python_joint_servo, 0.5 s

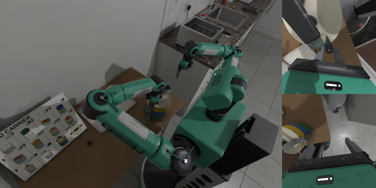R joints 107 78 -83 135 -71 103 -118, 367 -340 250, 0 1 -100, -4 -100 -1, 110. L joints 114 16 -104 123 -73 73 150, 381 -11 178, 0 0 -100, -76 66 0, 34. Torso joints 576. Base. Camera 93 538 1034, 36 -52 -78, -76 -65 8
right.servo_j([1.859, 1.369, -1.449, 2.362, -1.235, 1.803, -2.059])
right.gripper.move(0.110)
left.servo_j([1.998, 0.282, -1.807, 2.142, -1.278, 1.266, 2.622])
left.gripper.move(0.034)
torso.move(0.576)
base.move(0.000, 0.000, 0.000)

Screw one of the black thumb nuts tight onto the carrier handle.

left.servo_j([1.953, 0.290, -1.766, 2.141, -1.301, 1.315, 2.104])
left.gripper.move(0.000)
